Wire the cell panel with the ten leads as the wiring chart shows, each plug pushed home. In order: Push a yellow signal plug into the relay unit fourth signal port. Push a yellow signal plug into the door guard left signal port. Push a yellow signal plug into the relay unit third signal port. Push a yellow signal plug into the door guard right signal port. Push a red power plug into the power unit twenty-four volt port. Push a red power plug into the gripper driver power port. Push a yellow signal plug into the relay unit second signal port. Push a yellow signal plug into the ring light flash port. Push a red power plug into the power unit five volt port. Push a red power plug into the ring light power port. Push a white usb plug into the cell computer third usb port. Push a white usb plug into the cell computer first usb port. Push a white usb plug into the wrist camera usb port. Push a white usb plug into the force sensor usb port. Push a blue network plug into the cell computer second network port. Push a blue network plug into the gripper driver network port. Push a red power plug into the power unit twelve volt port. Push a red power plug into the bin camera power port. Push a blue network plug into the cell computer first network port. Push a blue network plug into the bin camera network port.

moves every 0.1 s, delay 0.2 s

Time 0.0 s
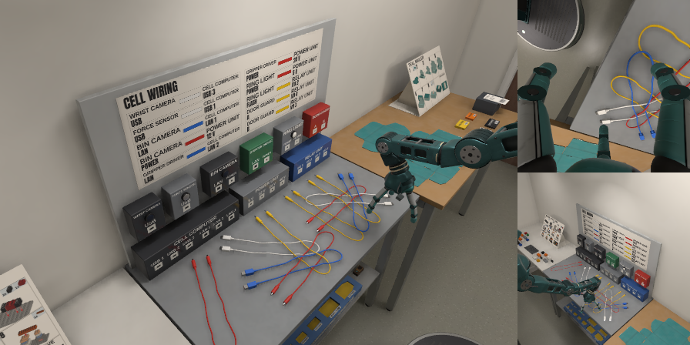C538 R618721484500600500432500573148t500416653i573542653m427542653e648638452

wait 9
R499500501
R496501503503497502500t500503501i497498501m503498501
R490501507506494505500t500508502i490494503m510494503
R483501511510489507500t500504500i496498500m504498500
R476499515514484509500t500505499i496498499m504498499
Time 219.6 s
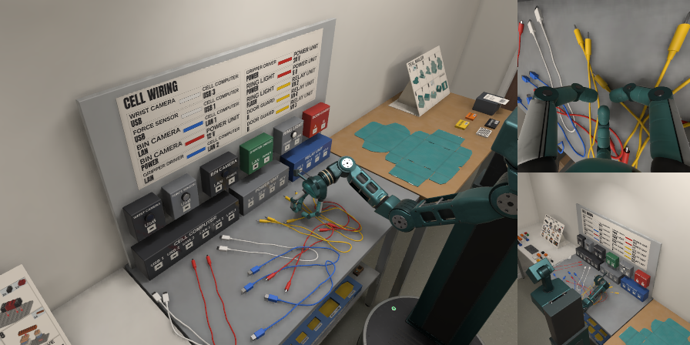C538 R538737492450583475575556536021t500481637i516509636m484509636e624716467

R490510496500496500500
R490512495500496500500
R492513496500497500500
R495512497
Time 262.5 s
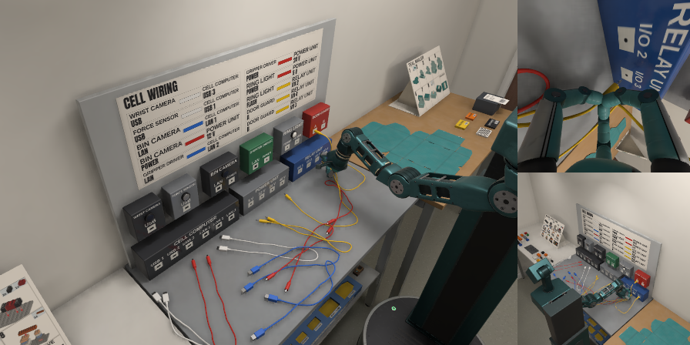C538 R576737568482571568516434574000t500490637i505503634m491505638e625695487

R496500504i490494492
R497500503
R496499504501499501500
R494499506t500512491i489494491m517490485
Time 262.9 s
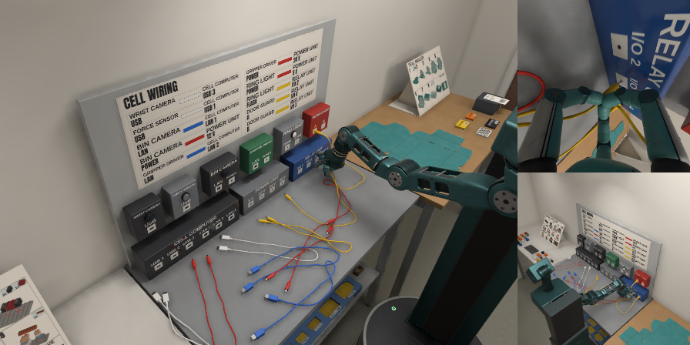C538 R574737570482572567514434574000t500490637i505503634m491505638e623689489

R492499508t500514489i488493489m519489483
R490498509502499502500i487493489
R489498510
R488497510
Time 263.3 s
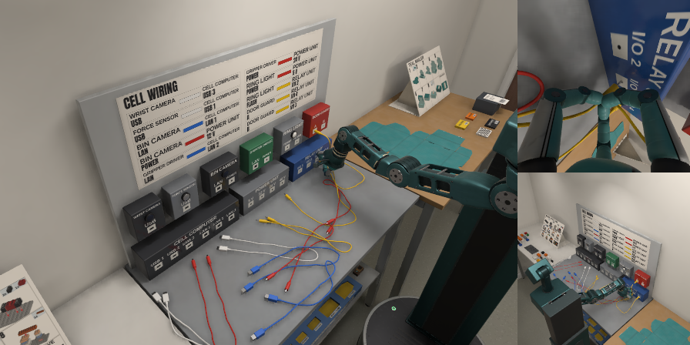C538 R573738570482572567514435574000t500490637i504503633m491505638e622686490

R488495509502499502500
R488494507
hold
hold
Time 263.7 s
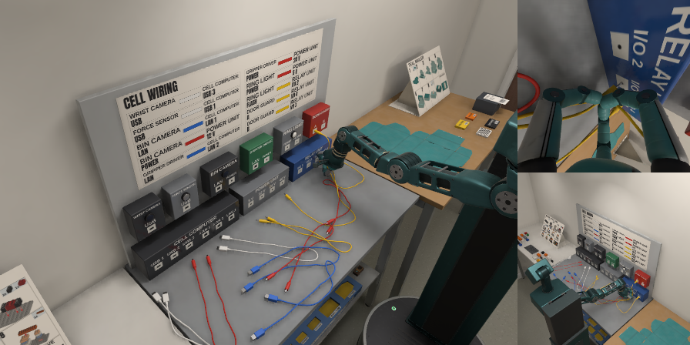C538 R573739571482572567515435574001t500489638i503502633m490506639e622684491

R490493503
R494493499502499501500
R500495494501499500500
R506498490500500500500
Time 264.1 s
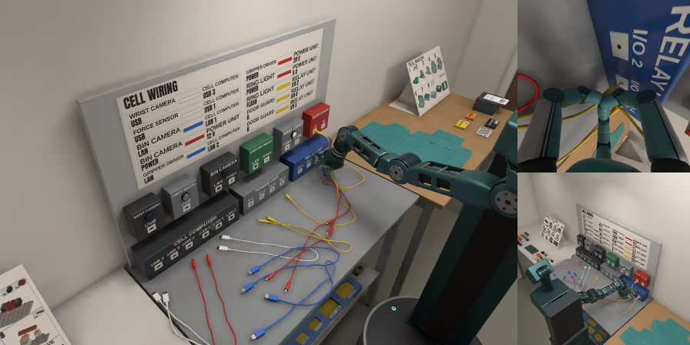C538 R573738571481572567515434574001t500489638i503501633m490506639e622685491

R509501491499501499500m520488482
R509500493
R505499496t500512492i492496493m516491486
Ri493496493m516491487
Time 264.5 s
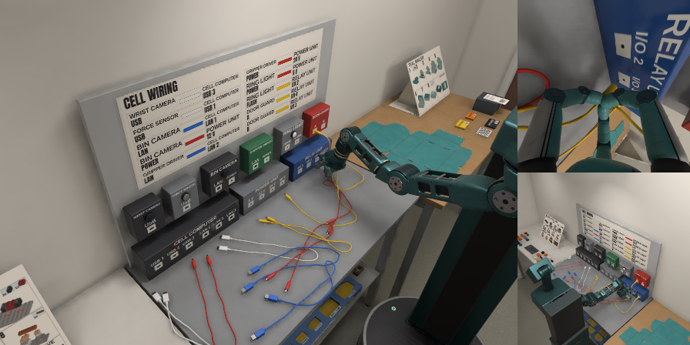C538 R575737568481572567514434574000t500489637i503502634m491505639e625694488

hold
hold
hold
hold
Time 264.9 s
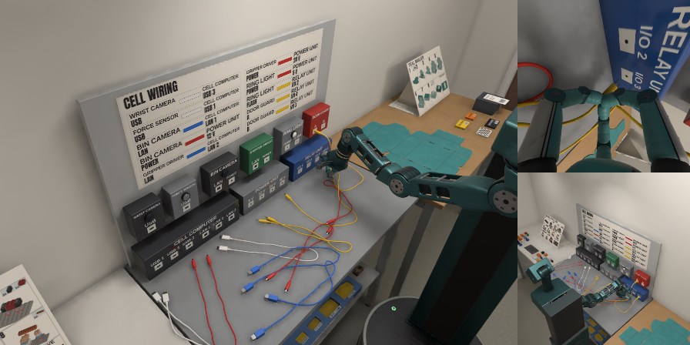C538 R576737567481572567514434574000t500490638i504502634m491505639e625695487

hold
R498500502501500501500
R497499504503499503500
R496499505503499503500
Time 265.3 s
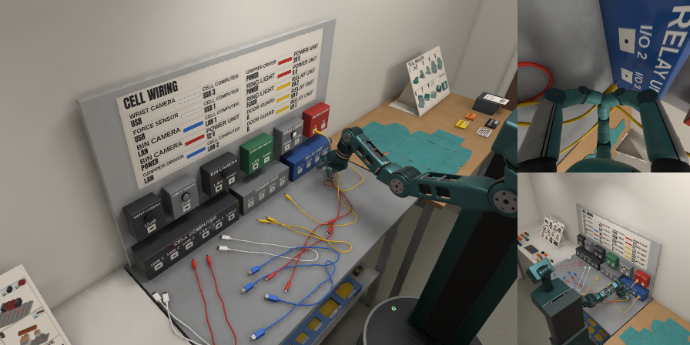C538 R576737567482572567514434574000t500490638i504502634m491505639e625695487

R496500505502499502500
R495499505
R496500504501500501500
R497500503
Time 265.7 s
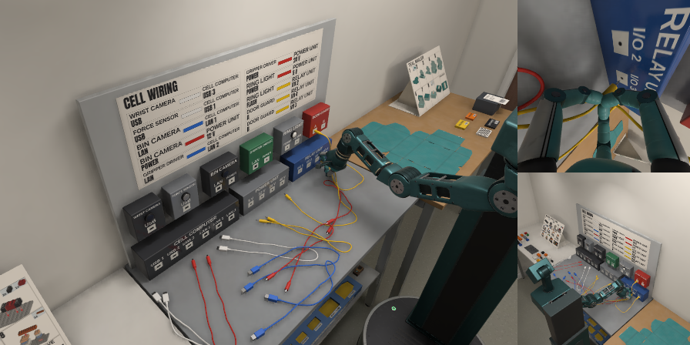C538 R574737569478568570516432572000t500490638i504502634m491505639e625695487

R497500502500500500500
R496499503
R496499504
R495499505t500513490i490494491m518490485
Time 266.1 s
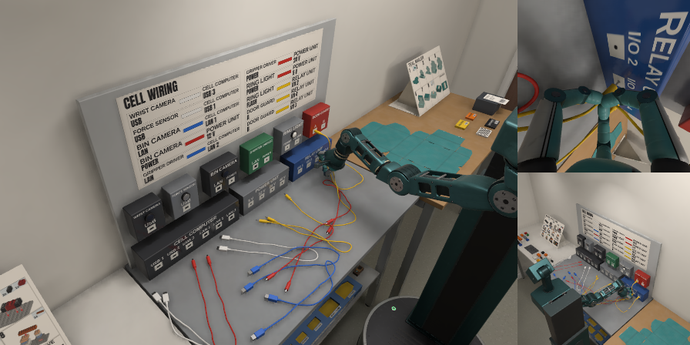C538 R573737571478568570516432571000t500490638i504502634m491505639e625693488

R494499506t500514489i489494490m519489483
R494499505t500515488i488493488m520488481
R494499506
R494499505
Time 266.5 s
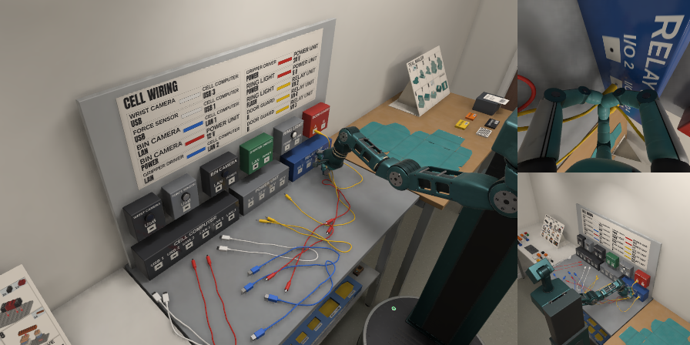C538 R572737572478568570516432572000t500490638i504502634m491505639e623689490

hold
R496499503
hold
hold
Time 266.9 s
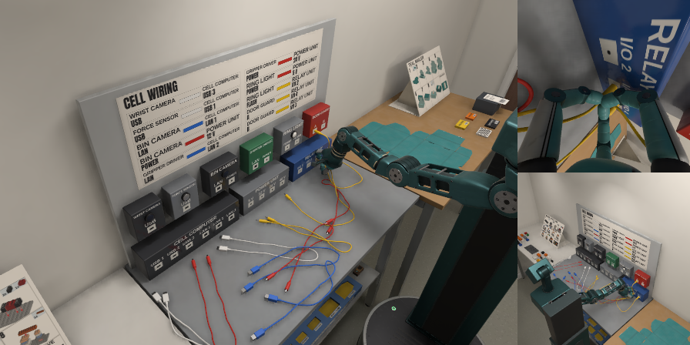C538 R571737573478568570516432572000t500490638i504502634m491505638e623687490

hold
R499500501t500514489i490494490m519489483
R501500499t500508494i495497496m512493490
R502501498t500497498i507504501m499501496
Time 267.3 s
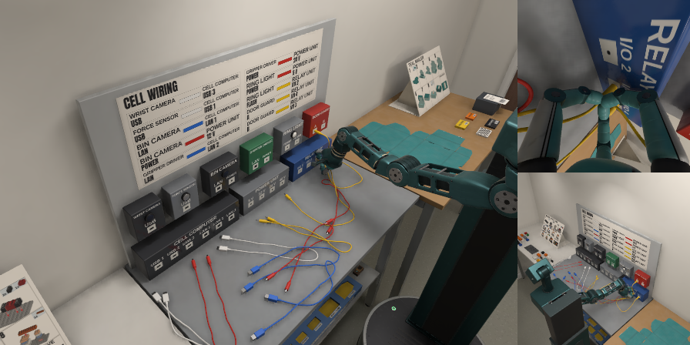C538 R571737573478568570516432572000t500490638i504502634m491505638e623686490

R503500497t500490500i513508502m492505498
R504496494
R504492492t500493500
R508490489t500498499
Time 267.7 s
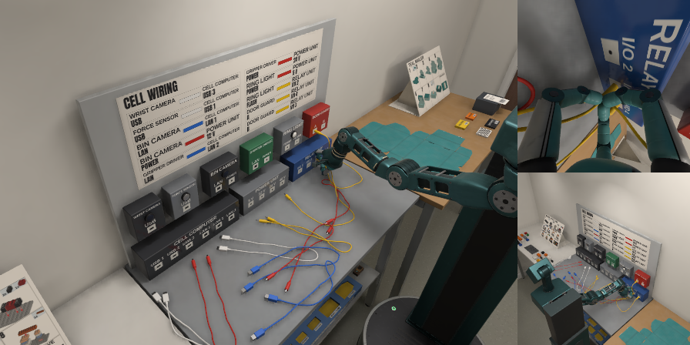C538 R571737572478568570516432571007t500487636i509505634m489506636e623690489

R513487487
R522483484
R530479481
R535480483503501502500
